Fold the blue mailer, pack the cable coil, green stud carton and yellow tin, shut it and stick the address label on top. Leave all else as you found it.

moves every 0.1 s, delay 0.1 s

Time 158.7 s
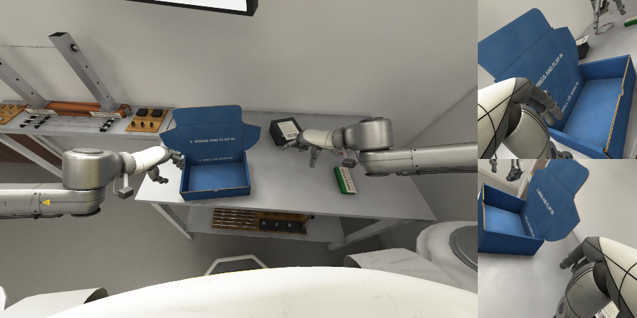C553 R555622344486599509422483560068t509493634i516609635m506547581r489543572e646538280 L444622325512599512442517421048t513482634i525417635m507417635r489416632e349546262 E494553

R542503516497511498500i500491500
R542504516498511498500i500491500
R541503517498511498500t501503499i500490497
R542503517498511498500t501507499i500490493
R541503517498511498500t502509496i500490491
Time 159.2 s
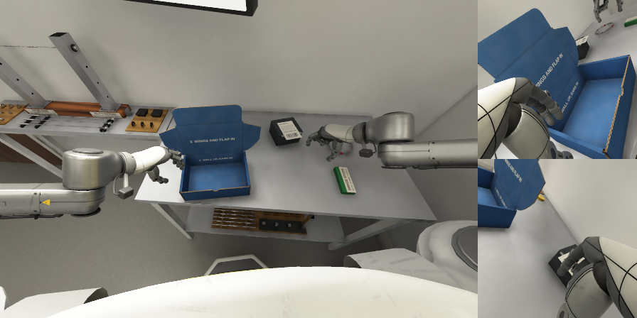C553 R578625353491599507435489576050t511503634i516592633m506547581r489543572e648533274 L444622325512599512442517421048t513482634i525417635m507417635r489416632e348546262 E494553

R541503516498511498500t502510493i500491492
R542503516498511497500t502510490i500491495
R542503517498511497500t502510492i500496498
R541503517498511497500t502509496i500497500
R541502517498511497500t500503501i500499499
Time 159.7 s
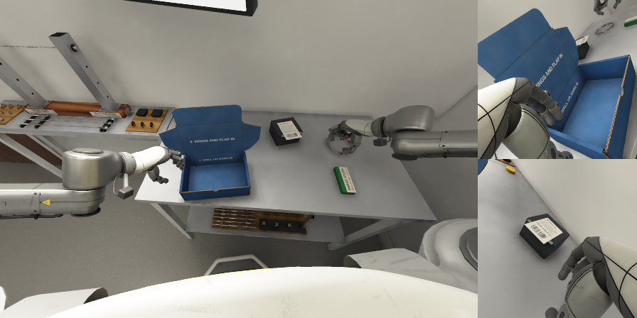C553 R601627362495600504452494588026t515520623i517579624m506547581r489543572e648530272 L444622325512599512442517421048t513482634i525417635m507417635r489416632e348546262 E494553

R541502517499511497500t499502503i501492498m500500498r500500498
R541505516499511498500t499495501i500498500m500500499r500500499
R540509516498510498500t500499498
R530517513498508498500t500500497m500500501r500500501
R517525507499505498500t501503498
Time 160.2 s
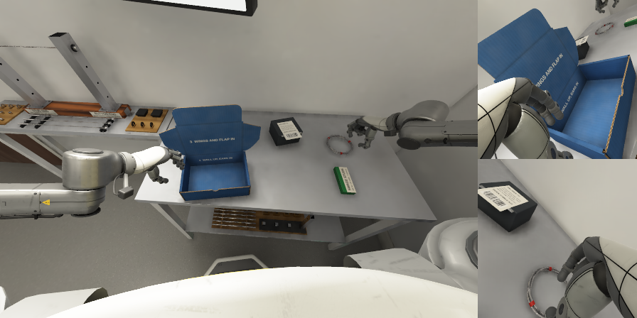C553 R623631372499600500470499595025t515520623i517576623m506547579r489543571e646530276 L444622325512599512442517421048t513482634i525417635m507417635r489416632e348546262 E494553

R507531502t501504499
R502532499t500507499i501493498m500500499r500500499
R500524499t501513497i502486495m500500497r500500497
R500511499t500500501i500501500m500500501r499500500
Ri499507502r500500501
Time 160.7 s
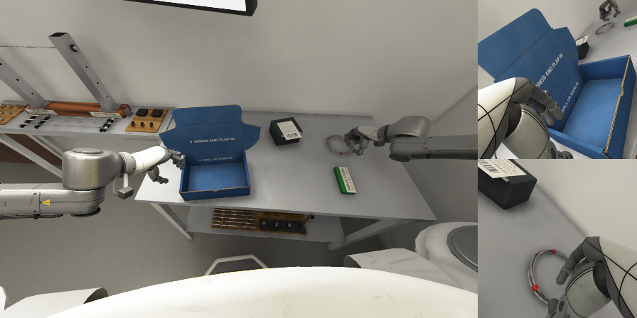C553 R626646373500600500473500596009t517531620i519567621m507547578r489543569e646541281 L444622325512599512442517421048t513482634i525417635m507417635r489416632e348546262 E494553

Rr500500502
Rt500498500
hold
R499498499
R498498500
hold
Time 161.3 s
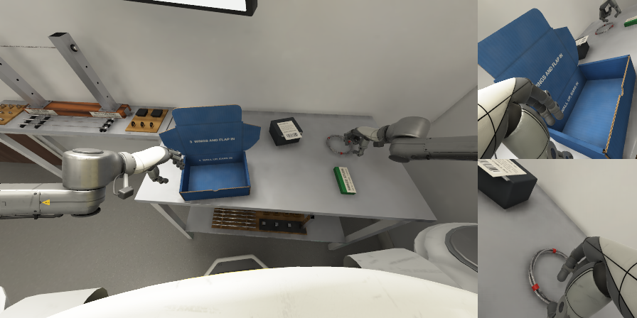C553 R626646373500600500473500596020t516525622i517576623m507547581r489543571e646541280 L444622325512599512442517421048t513482634i525417635m507417635r489416632e348546262 E494553

hold
R500500499
R501509500
R502519501
R501522501
R501519500
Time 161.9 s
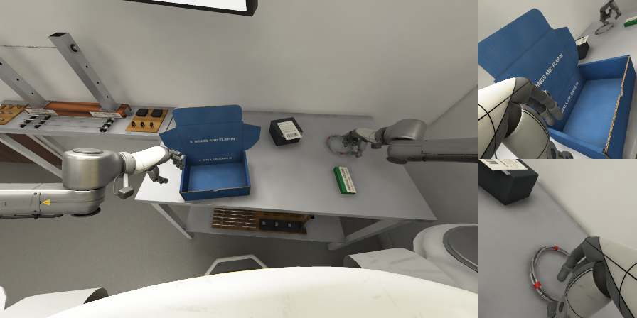C553 R627650373500600500473500596020t516525622i517576623m507547581r489543571e646545282 L444622325512599512442517421048t513482634i525417635m507417635r489416632e348546262 E494553

R500511499
hold
R499501498
R499501498500501500500t500502500i500499501
Rt501505500i500496501
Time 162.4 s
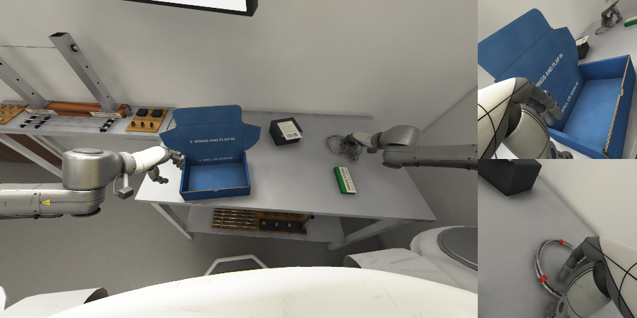C553 R627655374500600500473500596019t516525622i517576623m507547581r489543571e646550282 L444622325512599512442517421048t513482634i525417635m507417635r489416632e348546262 E494553

hold
Rt501504500i501496500
Rt501504500i501496500
Rt501504500i501496500
Rt501504501i500496501
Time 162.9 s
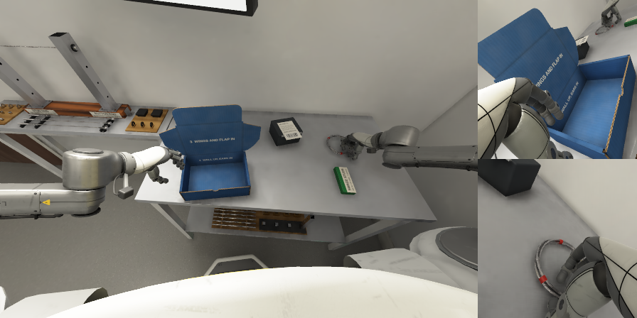C553 R627655374500600500474500596011t517531622i518572623m507547581r489543571e646550282 L444622325512599512442517421048t513482634i525417635m507417635r489416632e348546262 E494553

Rt501504500i500496501
Rt501504500i500496501
Rt501505500i500496501
Rt500499500i500496500
Ri500496500
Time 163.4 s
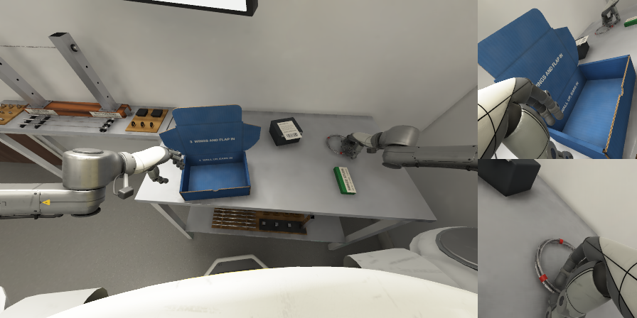C553 R627655374500600500474499596002t517537622i519566623m507547581r489543571e646550282 L444622325512599512442517421048t513482634i525417635m507417635r489416632e348546262 E494553

Ri500496501
Rt500499500i500496501
Rt500501500i500501500
Rt501509497i502493496m500500498r500500498
Rt502518493i503485491m500500496r500500497
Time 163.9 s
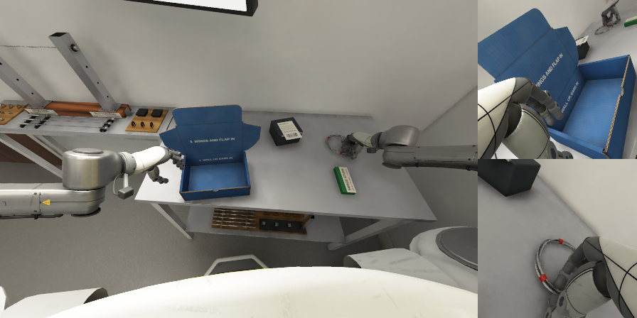C553 R627655374500600500474500596002t517536622i519562623m507547580r489543571e646550282 L444622325512599512442517421048t513482634i525417635m507417635r489416632e348546262 E494553

Rt502523490i504480488r500500497
R499499499t502522491i504481489m500500497r500500497
R499494499t502522491m500500497r500500497
R499486499t502521491m500500497r500500497
R499472499t502521490m500500497r500501497
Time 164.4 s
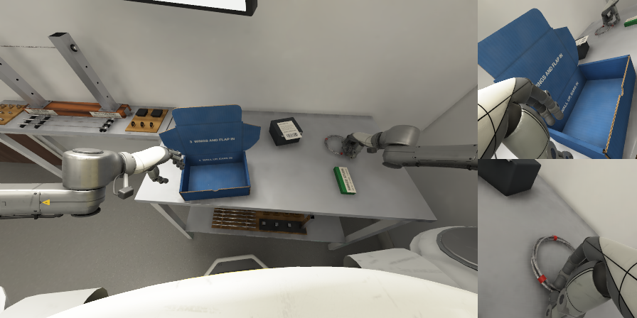C553 R627654373500600500473500596000t518540622i519560622m507547575r489543566e646550282 L444622325512599512442517420048t513482634i525417635m507417635r489416632e348546262 E494553

R499462499t502521490i504481488m500500497r500501497e497465501
R499472499t502521490m500500497r500501497e497473501
R499488499t502521490m500500497r500501497
Rt502521490m500501497
Rt502521490r500501499
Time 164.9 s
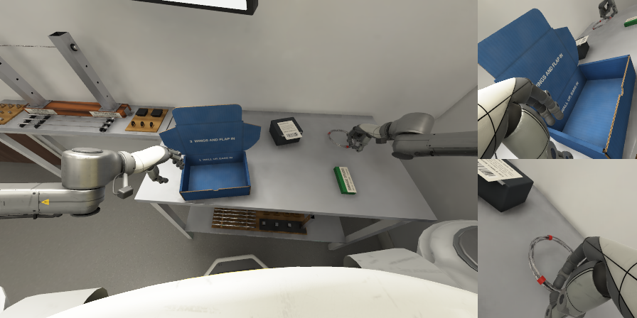C553 R627643374500600500473500596000t518540622i520560622m507547570r489545561e646538281 L444621325512599512442517421048t513482634i525417635m507417635r489416632e348546262 E494553

R499495499t502521490m500501498r500502499
R499476499t502521490m500501499
R496458498501499500500t502521490
R483457492500496500500t502521490
R470469485500492500500t502521490
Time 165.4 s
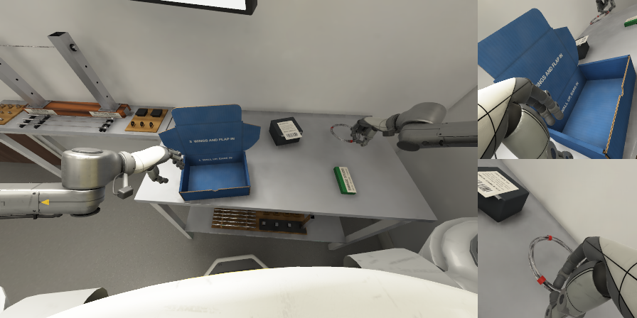C553 R626632373500600501472499596000t518539621i520560622m507548568r489547560e645531279 L444621325512599512442517420048t513482634i525417635m507417635r489416632e348546262 E494553

R460483481500489500500t502521490
R454493479500488500500t502521490
R452499478500487500500t502521490
R451499478500487501500t502521490
R451499477500487501500t502521490
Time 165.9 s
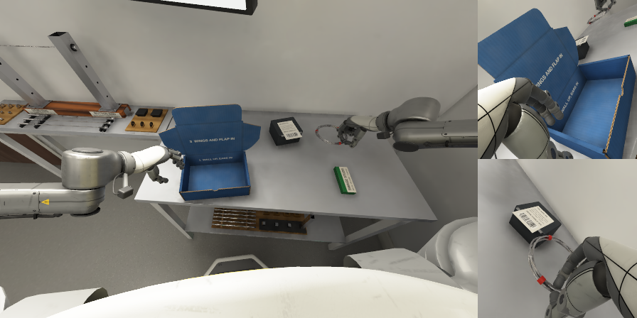C553 R603626363501600501453500588000t518540621i520560622m507549568r489547560e646527274 L444621325512599512442517421048t513482634i525417635m507417635r489416632e348546262 E494553

R451499477500487501500t502521490
R452499477500487501500t502521490
R452499478500487501500t502521490e494503516
R452499478500487501500t502521490
R451499478500488501500t502521490
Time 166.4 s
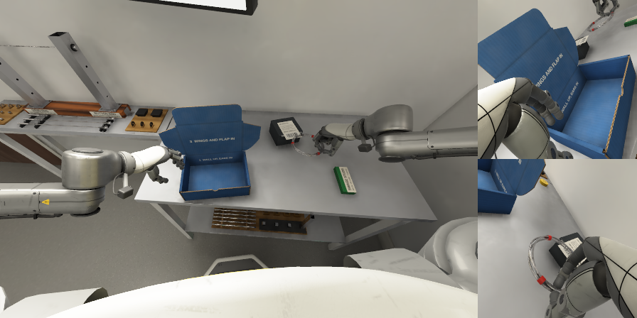C553 R578626352500600501433500574000t518540621i520560622m507549568r489547560e645528278 L444621325512599512442517421048t513482634i525417635m507417635r489416632e348546262 E494553

R452500477499488500500t502521490
R453498478500487500500t502521490
R452498478500487501500t502521490
R452499478500487501500t502521490
R453499479500488501500t502521490
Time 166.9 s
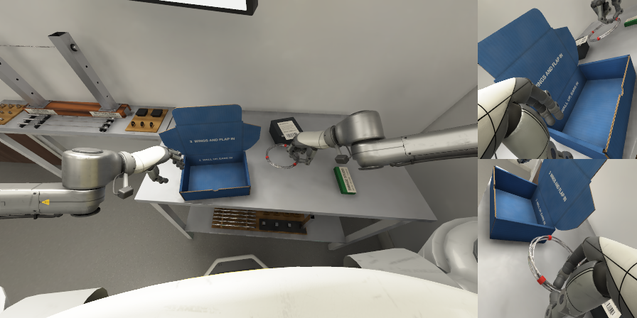C553 R552626340501600500418500557000t518540621i520560622m507549568r489547560e642533289 L444621325512599512442517420048t513482634i525417635m507417635r489416632e348546262 E494553

R453498480500489501500t502521490e481511533
R451498482500491501500t502521490e476513537
R450499485500494501500t502521490
R450499489500496501500t502521490
R450499492t502521490
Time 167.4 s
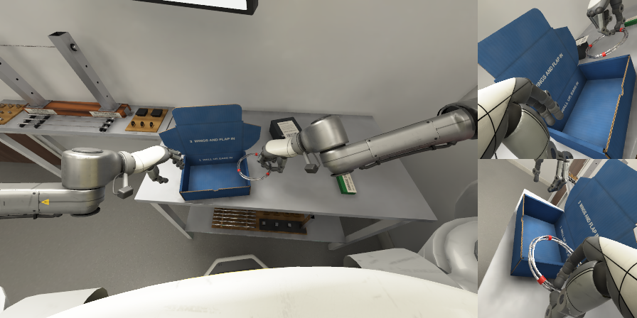C553 R525626331501600500409500542000t518540621i520560622m507549568r489547560e631540307 L444621325512599512442517420048t513482634i525417635m507417635r489416632e349546262 E494553

R449498494t502521490
R452498494t502521490e458515535
R470498496t502521490e472507522
Rt502521490e491503507
Rt502521490
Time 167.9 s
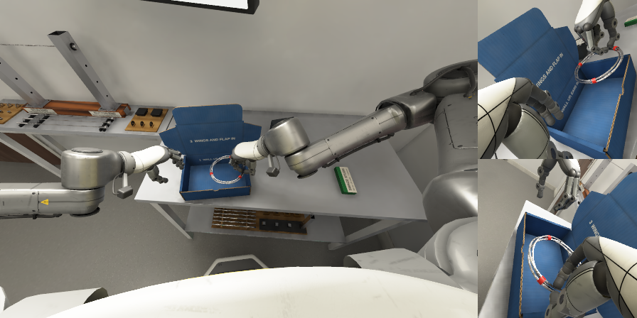C553 R504625329501600500409501541000t518540621i520560622m507549568r489547560e612548325 L444621325513599512442517420048t513482634i525417635m507417635r489416632e349546261 E494553

R503499498t502521490
R498499499t502521490
R481500502t502521490
R463500505t502521490
R455501506t502521490
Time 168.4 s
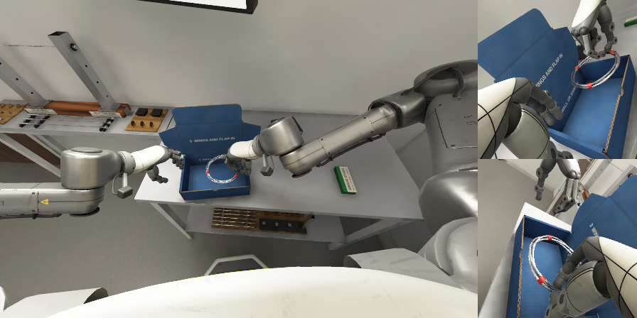C553 R498625330500600500409500542000t518540621i520560622m507549568r489547560e608550327 L444621325512599512442517421048t513482634i525417635m507417635r489416632e348546262 E494553

R456504506t502521490
R471519503t502521490e469521511
R485534501t502521490e482532503
R496543499t502521490e493538497
R501544499t502521490
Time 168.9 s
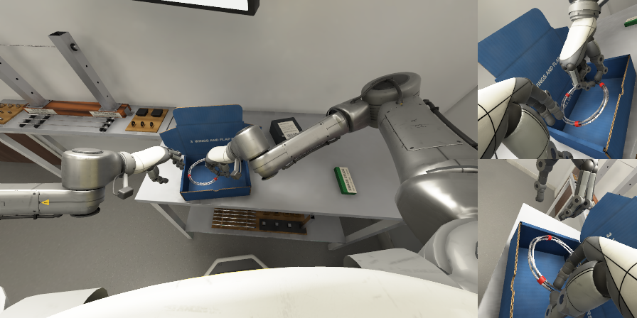C553 R482637332501600500409501541000t518540621i520560622m507549568r489547560e590560336 L444621325513599512442517420048t513482634i525417635m507417635r489416632e349546262 E494553

R502535499t502521490
R502525499t502521490
R501518499t502521490
R501515499t501516493i502485492
R502508499t501506498i501495498
